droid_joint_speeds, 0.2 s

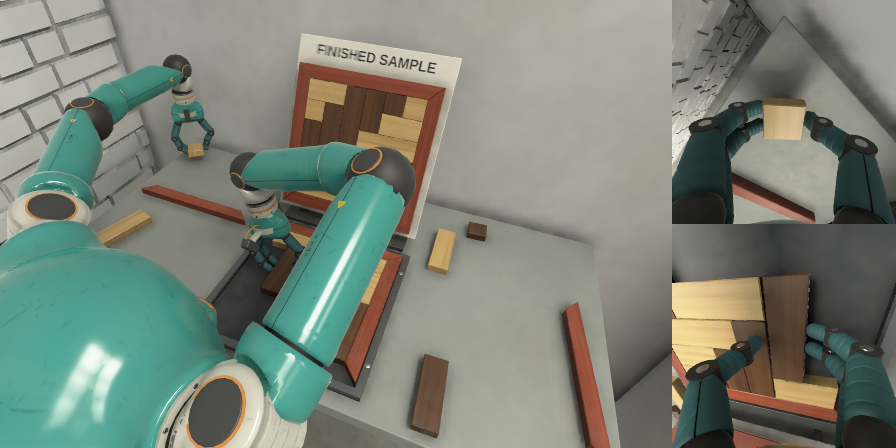R joints 138 27 -98 101 109 -80 -11, 394 40 36, 7 -23 -97, -29 93 -24, 48, tips 0 -33 145, 12 33 147, -12 32 146. L joints 95 80 -69 45 -84 92 -46, 562 581 41, 0 -1 -100, 83 -56 0, 39, tips 0 28 145, 12 -28 146, -12 -28 146. Torso joints 401. Base. Camera -3 -403 680, 59 45 -66, 63 -78 3

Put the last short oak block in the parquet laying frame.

[-0.01, 0.05, -0.01, 0.04, -0.02, 0.00, -0.01, 0.62, 0.000, 0.000, 0.000, 0.000, 0.000, 0.000, 0.000, 0.000, 0.000, 0.06, -0.01, 0.00, -0.04, -0.03, 0.05, -0.01, 0.81, 0.000, 0.005, 0.005, 0.000, -0.008, 0.004, 0.000, -0.005, 0.005, 0.000, 0.000, 0.000, 0.00]
